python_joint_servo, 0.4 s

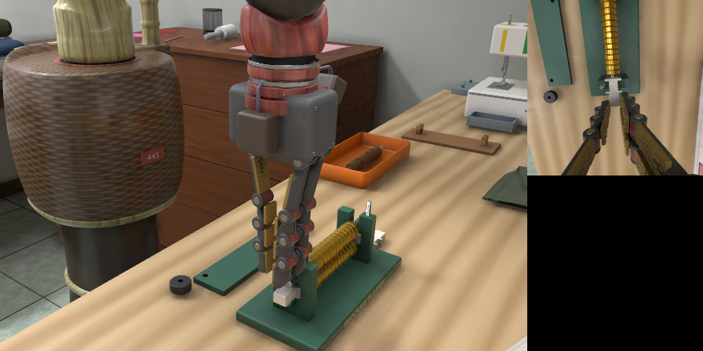R joints 20 52 16 53 0 59 66, 766 -263 103, -1 0 -100, 100 7 -1, 15. Torso joints 250. Camera 1055 -620 383, -61 70 -38, 75 66 1
arm.servo_j([0.344, 0.913, 0.280, 0.917, 0.000, 1.031, 1.159])
arm.gripper.move(0.015)
torso.move(0.250)

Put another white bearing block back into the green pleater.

arm.servo_j([0.344, 0.926, 0.284, 0.913, -0.001, 1.017, 1.161])
arm.gripper.move(0.009)
